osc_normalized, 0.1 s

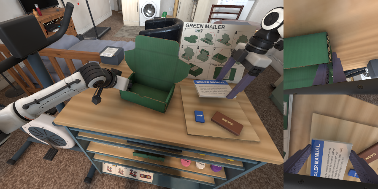R 602 -312 77, -1 17 -99, -100 -5 0, 104. L 631 117 31, 68 -25 -69, 34 94 0, 9. Base. Head 5 44. Camera 152 7 434, 72 6 -69, 9 -100 0

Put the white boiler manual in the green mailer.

[0.000, 0.000, 0.000, 0.000, 0.000, 0.000, -0.33, 0.000, 0.000, 0.000, 0.000, 0.000, 0.000, 0.88, 0.000, 0.000, 0.000, 0.000, 0.000]
